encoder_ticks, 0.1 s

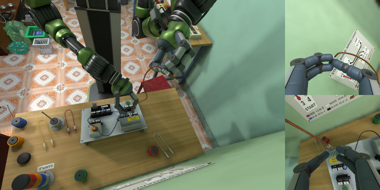R joints -42 -2 93 38 -29 97, 490 153 238, 63 26 -73, 6 -95 -29, 16, tips 0 -17 146, 12 16 147, -12 16 146. L joints 20 1 140 48 -106 9, 546 221 578, 95 -30 -10, -25 -50 -83, 0, tips 0 8 129, 12 -8 131, -12 -5 130. Torso joints 828. Base. Camera 733 119 801, -49 16 -86, 9 99 13
1566,2025,3104,2481,1716,3149,16,0,-17,146,12,16,147,-12,16,146,2281,2063,3646,2592,846,2145,0,0,8,129,12,-8,131,-12,-5,130,828,0,0,2048

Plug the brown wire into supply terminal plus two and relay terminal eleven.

1568,2031,3097,2485,1715,3144,16,0,-18,146,12,17,147,-12,16,146,2281,2063,3645,2592,846,2145,0,0,5,128,12,-3,128,-12,-5,130,828,0,0,2048
